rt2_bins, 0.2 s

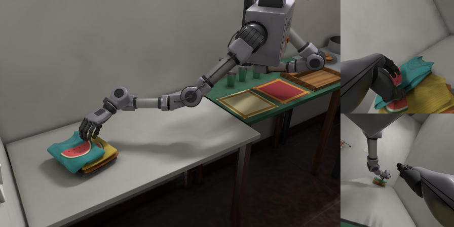R 167 -25 966, 30 70 -65, 47 49 74, 29, tips 55 104 74, 30 143 97, 5 154 102, -20 144 98, -44 122 85. L 576 720 906, 14 39 -91, -32 -85 -42, 40, tips 15 -20 124, 23 -74 126, 5 -75 125, -13 -74 122, -34 -75 109. Base. Camera -250 1569 1703, 38 -76 -52, -90 -44 -2

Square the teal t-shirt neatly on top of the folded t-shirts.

0 128 128 128 128 128 128 178 128 128 128 128 128 128 128 128 128 128 128 128 128 128 128 128 128 124 128 127 129 149 128 128 128 128 128 128 128 128 128 128 128 128 128 128 128 128 128 128
